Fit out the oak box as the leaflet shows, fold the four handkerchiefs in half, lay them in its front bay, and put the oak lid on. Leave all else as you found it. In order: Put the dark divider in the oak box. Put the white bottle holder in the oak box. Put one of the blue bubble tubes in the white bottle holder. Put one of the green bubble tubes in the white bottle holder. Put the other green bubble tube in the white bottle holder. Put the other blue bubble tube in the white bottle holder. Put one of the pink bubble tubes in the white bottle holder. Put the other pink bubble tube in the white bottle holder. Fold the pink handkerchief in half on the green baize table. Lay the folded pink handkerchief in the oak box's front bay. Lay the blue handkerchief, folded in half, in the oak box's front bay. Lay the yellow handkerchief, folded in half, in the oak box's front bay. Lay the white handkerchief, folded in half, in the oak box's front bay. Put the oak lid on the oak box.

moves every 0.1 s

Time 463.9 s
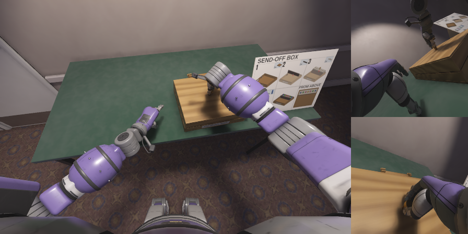C558 R544632372500600505543495590016t515530624i524560626m507563626r490544556e576584284 L480642339521582553470557424061t515505625i515401625m506457574r490460566e414599239 E500558

R499501500
R499501499
R500500499
hold
R500500500
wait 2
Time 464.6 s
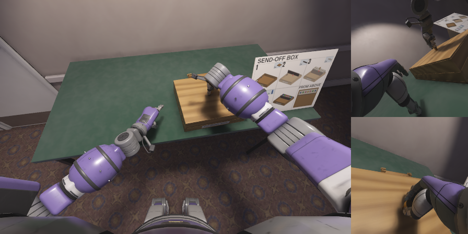C558 R544633372500600506543495590016t516530624i524560626m506563625r490544556e576584284 L480642339521582553470557424061t515505625i515401625m506457574r490460566e414599239 E500558

R500501500
R500502500
R500503500
R500505500 L500500500
R500506499
R500507499
hold
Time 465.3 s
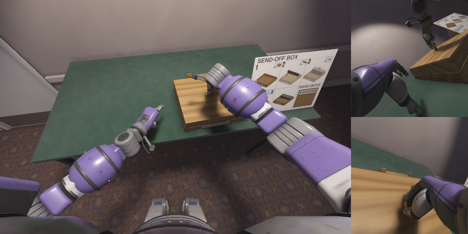C558 R544633373500600506543495590016t515530624i524560626m506563625r490544556e576585284 L480642339521582553470557424061t515505625i515401625m506457574r490460566e415599240 E500558

hold
R501508499
R501510499
R501511498
R500512498
R501514498i497488495m499488495
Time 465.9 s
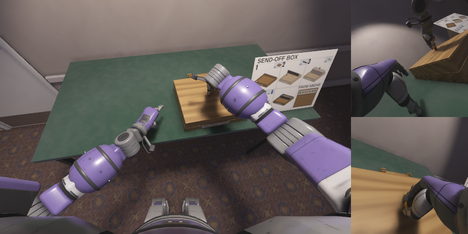C558 R544633373500600507543494590016t515530624i524560626m506563624r490544556e576585284 L480642339521582553470557424061t515505625i515401625m506457574r490460566e415599240 E500558

R501515498
hold
Rt501516494i498491497m500488496
Rt500516494i499494498
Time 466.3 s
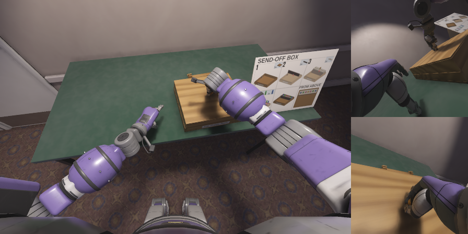C558 R544637372500600505543495590004t517537622i523554623m506560624r490544556e575586283 L480642339521582553470557424061t515505625i515401625m506457574r490460566e414599239 E500558

Ri499493498
Rt499518493m499488495
R499501500
R499502500
R499504500
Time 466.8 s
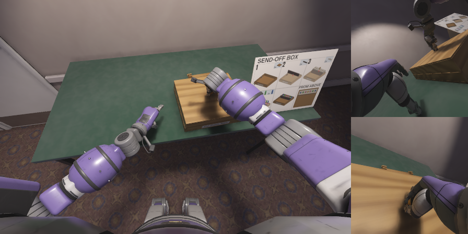C558 R544637372500600506543495590004t516537623i523553624m505560624r490544556e575586283 L480642339521582554470558424061t515505625i515401625m506457574r490460566e414599239 E500558

R499506500
R500508499
R500510499t499517493i499497498m501487494
R500511499
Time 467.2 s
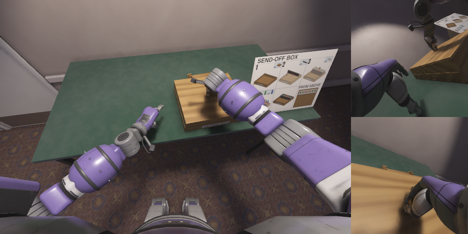C558 R544638373500600506543494590002t517538622i522551623m505560624r490544556e575586284 L480642339521582554470558424061t515505625i515401625m506457574r490460566e415599240 E500558

R500512498
Rt501518493i499495498m499489495
hold
R501512499
R501512499
R501513499t501513495i499497499m499491497
R501511499t500504499i500499500m500497499
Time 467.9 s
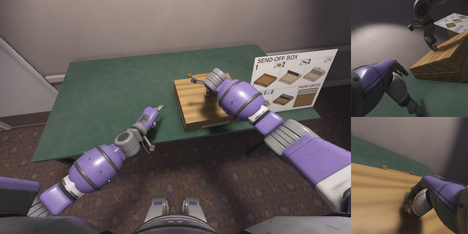C557 R544638373499600506543495590002t516538622i522550622m506561624r490544556e575586284 L480642339521582553470558424061t515505625i515401625m506457574r490460566e415599240 E500558

R501508499t500499500i500501500m500501500
R501505499i500501500e502498501
R501502499t500497500i500502499m500502500
R501499499t500497501i500503500m500502501
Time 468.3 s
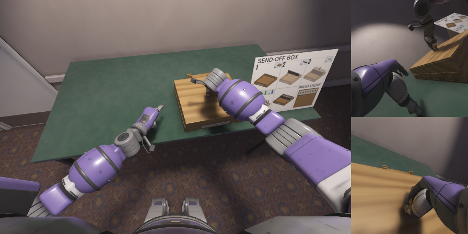C558 R544638372500600506543495590004t517538621i522552623m506562624r490544556e575585284 L480642339521582553470557424061t515505625i515401625m506457574r490460566e415599239 E500558

R501497500t499492501i501509501m500506501r500499501
R501497500t499483502i501520502m500513501r500498505
Rt499480502i501526502m500517500r500499505
R500500500t499479502i500524502m500518501r500499505
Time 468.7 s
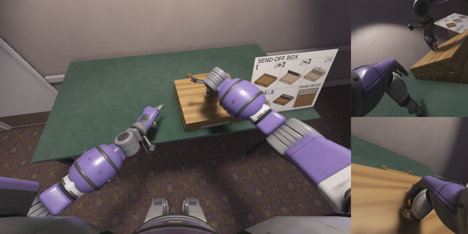C558 R544637372500600506543495590028t516526623i523566624m506572625r490542559e576585284 L480642339521582554470558424061t515505625i515401625m506457574r490460566e414599239 E500558

Rt499483501i500518501m500516500r500499505
Rt500489500m500508500
Rt500494500r500499503
hold
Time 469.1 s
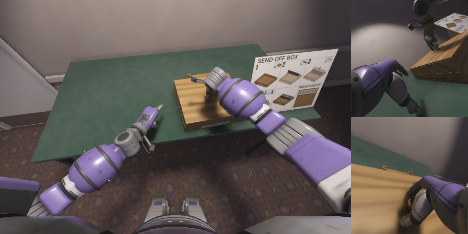C558 R544637372500600506543495590069t515505624i523589625m506589625r490540565e576585284 L480642339521582554470558424061t515505625i515401625m506457574r490460566e414599239 E500558

hold
Rr500500501
hold
R500497500
R500492500
R500487500
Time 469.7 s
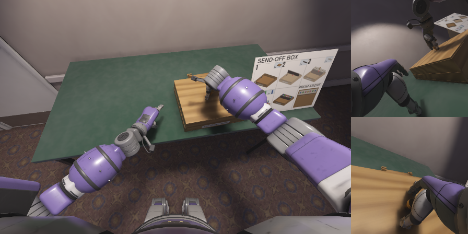C558 R544634372500600506543495590070t515504625i523589625m506589625r490540566e576585284 L480642339521582554470558424061t515505625i515401625m506457574r490460566e414599239 E500558

R500483499
R500479499
R500477500
R500478500
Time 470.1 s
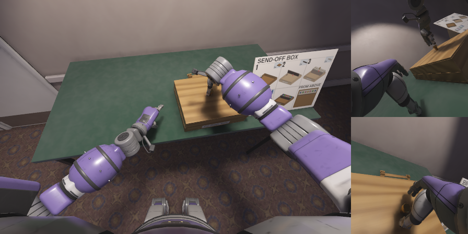C558 R544626372500600506543495590070t515504625i523589625m506589625r490540566e578583285 L480642339521582554470558424061t515505625i515401625m506457574r490460566e414599239 E500558

R501480500
R501488500
hold
hold
R499501500
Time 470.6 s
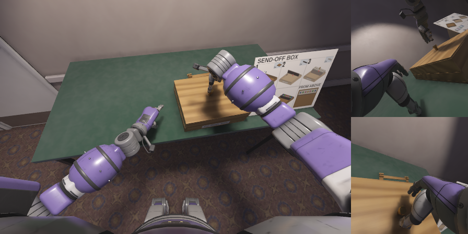C558 R544621372500600506543495590070t515504625i523589625m506589625r490540566e578582286 L480642339521582553470558424061t515505625i515401625m506457574r490460566e414599239 E500558

hold
hold
R500502500
hold
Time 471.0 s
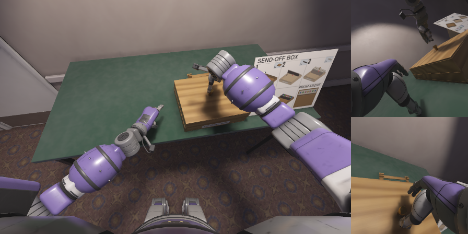C558 R544622372500600505544495590070t515504625i523589625m506589625r490540566e578582286 L480642339521582553470558424061t515505625i515401625m506457574r490460566e414599239 E500558

hold
hold
R500496497t500497500i500503500m500503500 L496495499499499500500t500503500i500497500
R502491494501498499500t500491500i500509500m500509500 L492489498498497500500t500507498i500493498
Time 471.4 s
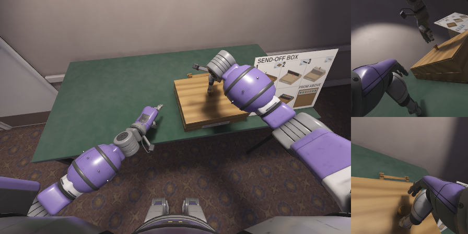C558 R544621372500600505543495590071t515504625i524590626m507590625r490540566e578582286 L479641339521582553470557424063t515506624i515400625m506457574r490460566e413599239 E500558

R503487492501497499500t500487499i500512500m500514500 L487482498497496501500
R504484490502497499500t500487498m500514500 L484478497496495501500t500504499
R505479487502496498500i500506499 L479472496496494501500i500499500
R507476484503495497500i500504499e521492493 L476468495495493501500e472478506
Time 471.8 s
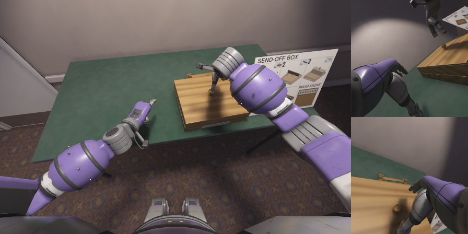C558 R546613367502600509538491592096t515489623i524603625m507606625r490540566e584581283 L470630337515585550476552418072t515513623i515394623m506457574r490460566e405593241 E500558

R508472482503494498500i500504499 L473465495495492502500e471474508
R509472480503493498500 L472466495494492502500e474474506
R512473477503493498500 L469466497494492501500e475473504
R514476474503492498500 L466467497494492501500e475470503
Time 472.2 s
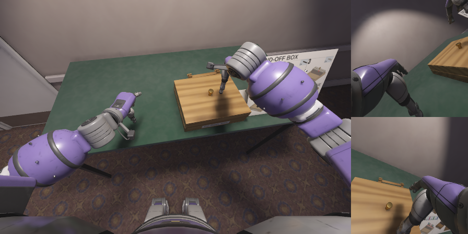C558 R551601358504599514528485595096t515488623i524606624m507606625r490540566e594576278 L458616335508590544485544412072t515512623i515394624m506457574r490460566e393582243 E500558

R515478473503492499500 L466469498495493501500e475467502
R516478473504492500500 L465468499495493501500e476463502
R516482473503493500500 L466471499495493501500e478462501
R516482474503493499500 L466470499495493501500
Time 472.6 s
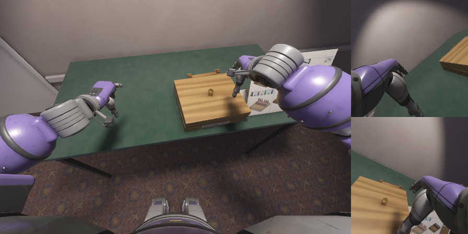C558 R557593347503598521517479596096t515488623i524606624m507606625r490540566e607570268 L443604334503593538494538408072t515512623i515394624m506457574r490460566e383567244 E500558

R515484476503493499500 L467471499495493500500
R513485479503494500500 L470473498496494500500
R510488483502495500500 L475479499496495501500
R508490486501496500500 L480483499497496501500
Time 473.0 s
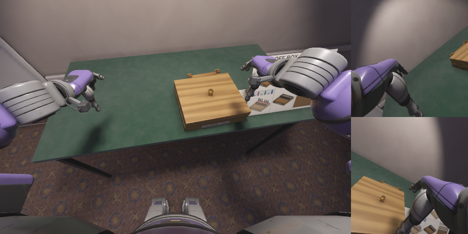C558 R562587339502597525509475596096t515488623i524606624m507606625r490540566e617560257 L431593333500595532501532405072t515512623i515394624m506457574r490460566e376550243 E500558

R506494491501497500500 L486488500498497500500
R504496494 L491492500499498500500
L495496500
hold
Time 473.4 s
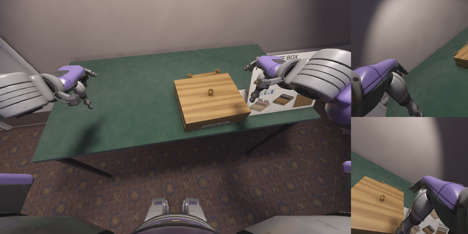C558 R563585336501597526507474596096t515488623i524606624m507606625r490540566e620555253 L428590333499595531504531405072t515512623i515394624m506457574r490460566e375543242 E500558

R500500500
hold
hold
hold
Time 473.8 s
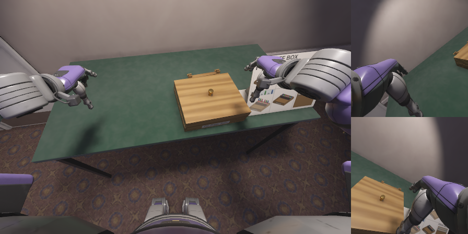C558 R564585336501597525507475596096t515488623i524606624m507606625r490540566e620555253 L428590333499595531504531405072t515512623i515394624m506457574r490460566e375543242 E500558

hold
hold
hold
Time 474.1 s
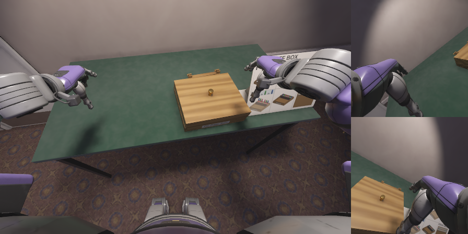C558 R564585336501597525507475596096t515488623i524606624m507606625r490540566e620555253 L428590333499595531504531405072t515512623i515394624m506457574r490460566e375543242 E500558

hold
hold
hold
hold
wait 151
done
